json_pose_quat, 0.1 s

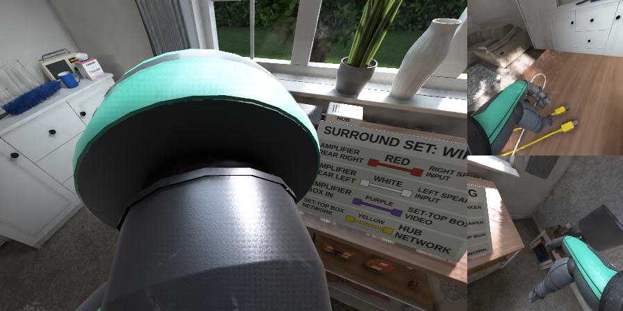R 534 -40 329, 0 0 -100, 100 0 0, 96, tips 15 -12 123, 21 106 124, 4 106 125, -13 107 122, -28 104 102. L -17 755 58, -11 32 -94, 95 32 0, 22, tips 15 -28 125, 24 -65 125, 6 -65 125, -10 -40 66, -22 -39 60. Base. Head 80 46. Camera 45 80 592, 7 69 -72, 98 -17 -7
{"right": {"position": [0.534, -0.040, 0.329], "rotation": [0.000, 0.707, 0.707, 0.002], "gripper": 0.096, "thumb": [0.015, -0.012, 0.123], "index": [0.021, 0.106, 0.124], "middle": [0.004, 0.106, 0.125], "ring": [-0.013, 0.107, 0.122], "little": [-0.028, 0.104, 0.102]}, "left": {"position": [-0.017, 0.755, 0.058], "rotation": [0.140, -0.574, -0.800, -0.099], "gripper": 0.022, "thumb": [0.015, -0.028, 0.125], "index": [0.024, -0.065, 0.125], "middle": [0.006, -0.065, 0.125], "ring": [-0.010, -0.040, 0.066], "little": [-0.022, -0.039, 0.060]}, "base": [0.000, 0.000, 0.000], "head": [1.398, 0.798]}

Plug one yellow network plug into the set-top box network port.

{"left": {"position": [-0.017, 0.756, 0.056], "rotation": [0.141, -0.575, -0.800, -0.096], "ring": [-0.010, -0.041, 0.066], "little": [-0.021, -0.039, 0.059]}}
